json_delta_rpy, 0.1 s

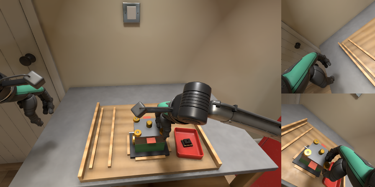R 447 -110 132, 1 0 -100, 100 1 1, 32, tips 15 23 124, 24 69 125, 6 70 125, -10 41 61, -22 41 55. L 482 256 186, 0 0 -100, -100 -1 0, 35, tips 15 -22 125, 24 -72 126, 7 -72 126, -10 -41 66, -21 -39 59. Base. Camera 151 -8 485, 82 -8 -57, -9 -100 1

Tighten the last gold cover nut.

{"right": {"position": {"x": 0.0, "y": -0.5, "z": 8.3}, "rotation": {"roll": 0.0, "pitch": 0.3, "yaw": 0.0}, "little": {"little_x": 0.4, "little_y": -1.0, "little_z": 1.3}}, "left": {"grip": 0.37}}
